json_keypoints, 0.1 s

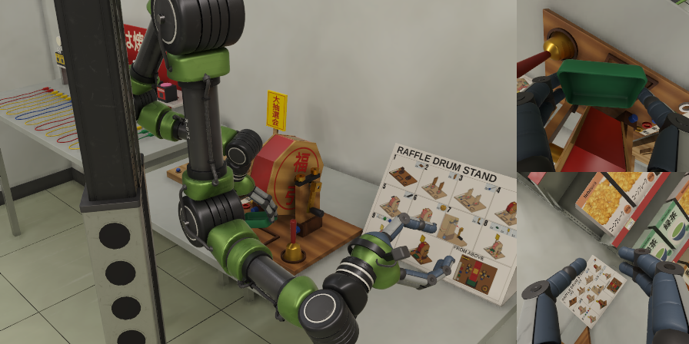R 433 -421 378, 97 25 -4, 15 -69 -71, 42, tips 0 -30 145, 12 29 147, -12 29 147. L 210 200 115, 36 6 -93, -78 57 -27, 95, tips 0 54 145, 12 -57 147, -12 -57 147. Base. Camera 43 -1184 905, 12 90 -43, 99 -15 -3
{"right": {"points": [316.5, -450.7, 383.5, 428.1, -399.4, 400.4, 437.1, -442.2, 356.2], "thumb": [0.0, -30.5, 145.0], "index": [11.5, 28.6, 146.6], "middle": [-11.5, 29.0, 146.9]}, "left": {"points": [167.0, 193.2, 227.3, 165.2, 232.3, 100.2, 254.7, 167.5, 130.7], "thumb": [0.0, 54.2, 145.4], "index": [11.5, -57.5, 146.8], "middle": [-11.5, -57.4, 146.8]}, "base": [0.0, 0.0, 0.000]}

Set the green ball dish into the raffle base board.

{"right": {"points": [316.6, -450.8, 383.4, 428.3, -399.6, 400.2, 437.3, -442.2, 356.2], "thumb": [0.0, -30.4, 145.1], "index": [11.5, 28.6, 146.5], "middle": [-11.5, 29.5, 147.0]}, "left": {"points": [170.9, 217.0, 193.5, 174.2, 272.0, 75.8, 238.8, 196.1, 84.6], "thumb": [0.0, 37.5, 145.5], "index": [11.5, -42.6, 147.8], "middle": [-11.5, -42.5, 147.8]}, "base": [0.0, 0.1, 0.000]}
